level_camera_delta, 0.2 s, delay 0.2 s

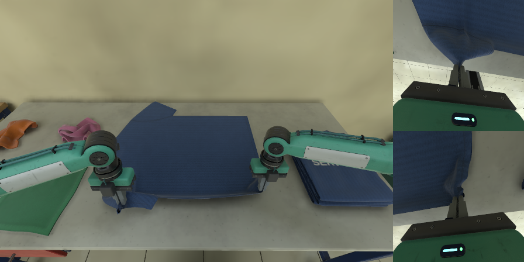R 240 599 298, 0 98 -21, 100 1 1, 3. L -236 546 227, 1 98 -22, 100 -1 0, 3. Base. Head 0 46. Camera 1469, 0 72 70, 100 0 0

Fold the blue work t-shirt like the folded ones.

R500480526493500499499 L500463549493500500498 B500500500
